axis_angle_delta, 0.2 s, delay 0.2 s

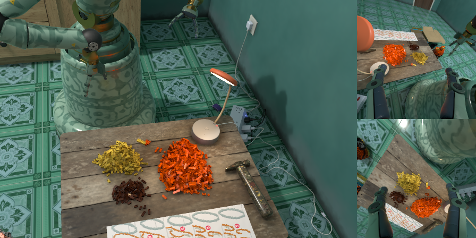R 183 -241 537, 0 0 -100, 0 100 0, 83, tips 0 -49 96, 0 49 97. L 330 61 648, 18 -85 -49, -90 -35 26, 83, tips 0 50 96, 0 -49 97. Camera 753 -837 1271, -27 62 -73, 86 49 10

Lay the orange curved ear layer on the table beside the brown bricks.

right position: -0.1 0.0 -0.9
left position: -0.1 0.0 -0.8
